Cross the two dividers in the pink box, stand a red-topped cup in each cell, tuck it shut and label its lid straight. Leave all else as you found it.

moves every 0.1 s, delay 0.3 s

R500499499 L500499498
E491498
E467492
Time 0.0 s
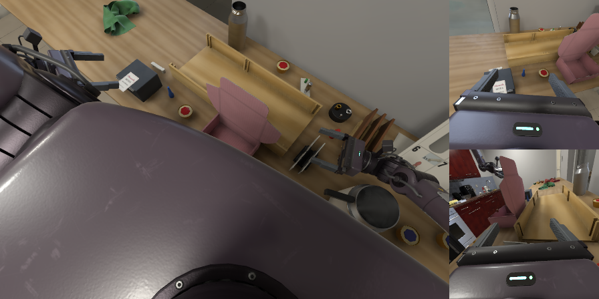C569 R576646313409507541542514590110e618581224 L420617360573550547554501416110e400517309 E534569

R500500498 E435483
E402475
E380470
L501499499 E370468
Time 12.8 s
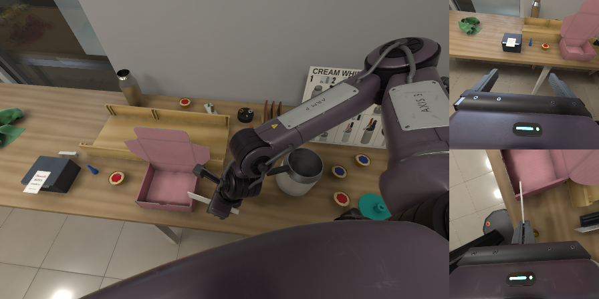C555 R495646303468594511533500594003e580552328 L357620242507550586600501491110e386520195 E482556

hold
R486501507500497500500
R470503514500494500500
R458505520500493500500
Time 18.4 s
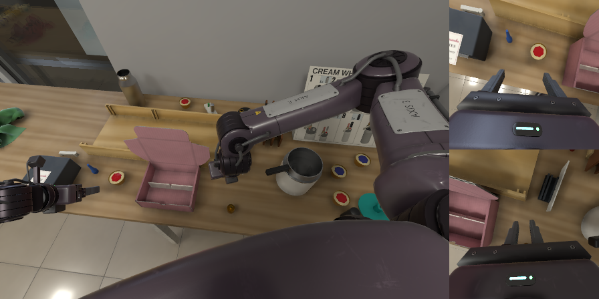C555 R506650332493594534598500520023e577558329 L393649315498588547600499505083e382576206 E482556

R521500513500513500500 L513506520496499500500
R513499507500508500500 L509504513497499501500
R506499502500504500500 L504502505
hold
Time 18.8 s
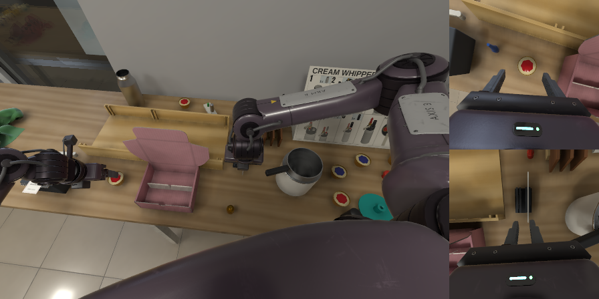C556 R520650342504594534599500488023e585557325 L401654329498593536600499507080e389592228 E482556

hold
hold
hold
hold
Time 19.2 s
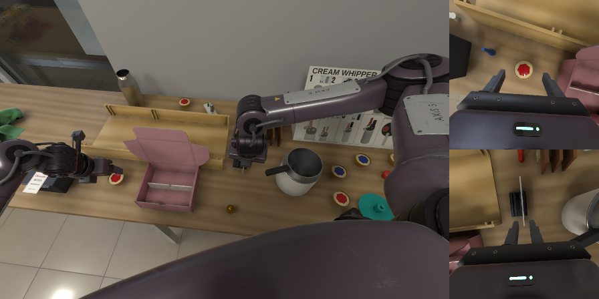C556 R522650344506594534599500483023e587557324 L402655332497594534600501508080e391594235 E482556

R500499500 L501498498
hold
R500499499
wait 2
R501507506496500501500e499499500 L501512502500500499497
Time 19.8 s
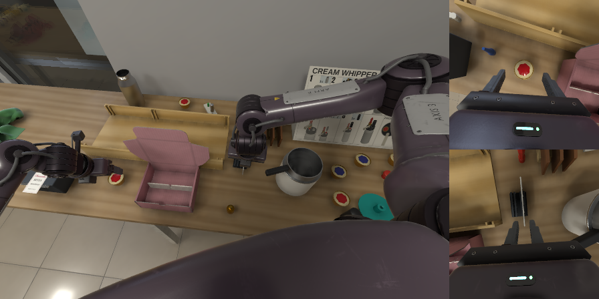C556 R522650344506594534599500483023e587557324 L402655332497594534600500508080e391594235 E482556

R502515513491499501500 L500524505500500499496
R503518516489499502500 L500527505
R503519515489500502497 L500524504
R502518510493500501496 L501519501
R501517504497500501500 L501514498
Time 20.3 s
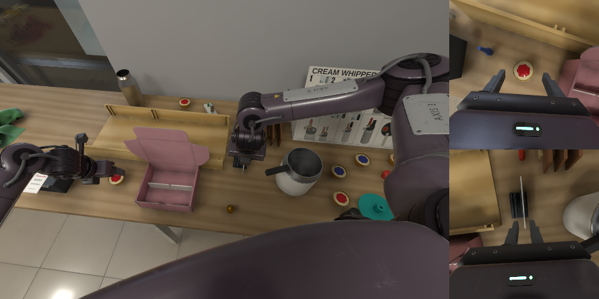C555 R522654347505596528599500483023e587557325 L402661333498594534600499508080e392595236 E482556

R501516500499500501500 L500507498
R501515499 L500502498501500500497
R501514499500500500497
R500511499 L500499499500500500497
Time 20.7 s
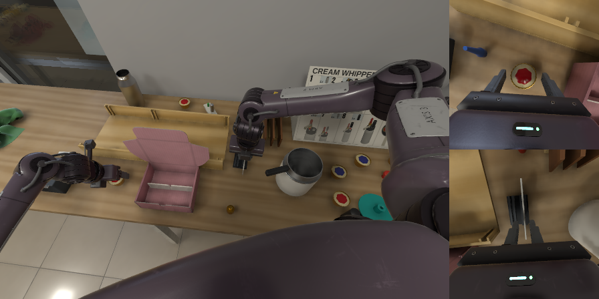C556 R523662352503599516599500484022e585560324 L402670334498594534600499508076e394597235 E482556

R500507499
L501499499500500500497
L501499499
R501498499500500500497 L501499499500500500497
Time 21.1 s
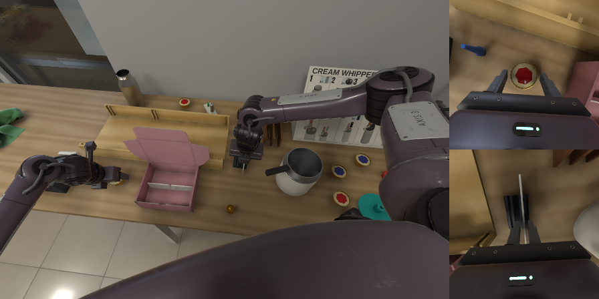C556 R523669352503599516599500484016e584563324 L402671334498594534600499508070e394597235 E482556

hold
R501499499500500500497 L500499499500500500497
hold
R500500499500500500497 L500499499500500500497
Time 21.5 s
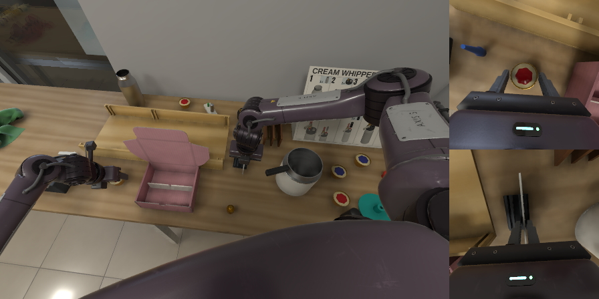C556 R523669352503599516599500484013e584564324 L402671334498594534600499508064e394597235 E482556

hold
R500499499500500500497 L501499499500500500497
R501499499
hold
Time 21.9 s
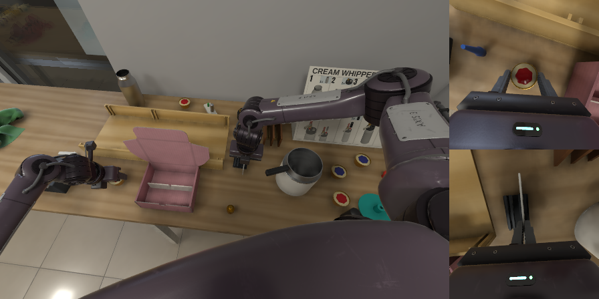C556 R523669352503599515599500484003e584564324 L402671334498594534600499508058e394597235 E482556

R501499499501500500509
hold
R500500499500500500500
hold
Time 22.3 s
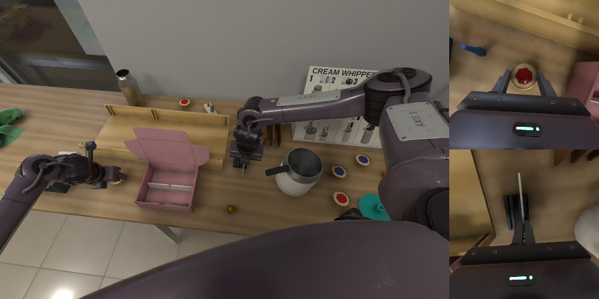C556 R523669352503599515599500484002e584564324 L402671334498594534600499508057e394597235 E482556

R501499499
hold
hold
hold
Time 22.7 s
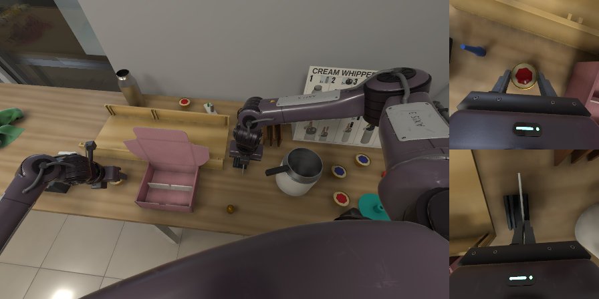C556 R523669352503599516599500484003e584564324 L402671334498594534600499508057e394597235 E482556

R500487499500500500506
R500473499
R501467499
R500466498e504484501
R496466492e501484502
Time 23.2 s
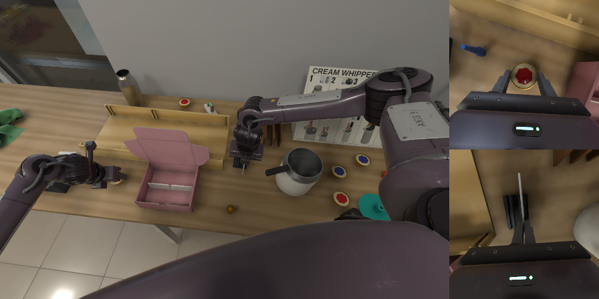C556 R523667352503599516599500484003e584563324 L402670334498594534600499508057e394597235 E482556

R491468485e497487503
R481478470500499500500e485486507
R472489457e471482512
R468493451500499500500e460478514
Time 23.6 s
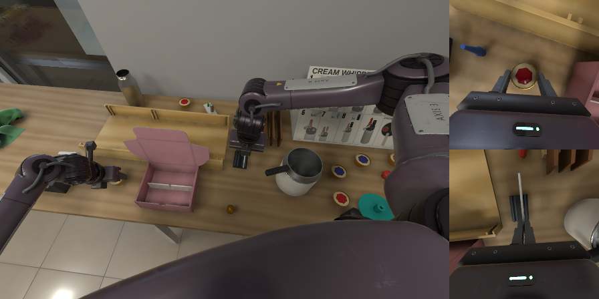C556 R522652351503599516599500484002e587556324 L402671334498594534600499508057e394597235 E482556

R468494450e455481512
R467495452499499500500e450485509
R464495455499498500500e443485505
R460497461e438489500
